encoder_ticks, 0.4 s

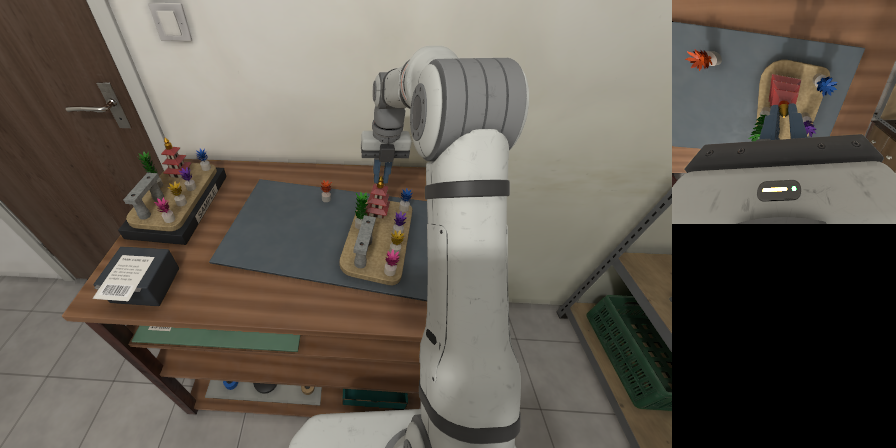R joints 0 34 81 0 64 3, 669 1 147, 0 0 -100, -5 -100 0, 13. Torso joints 437. Camera 5 146 651, 71 -3 -71, -5 -100 0
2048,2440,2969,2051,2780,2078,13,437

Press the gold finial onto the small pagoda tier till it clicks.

2048,2435,2963,2051,2791,2078,0,437
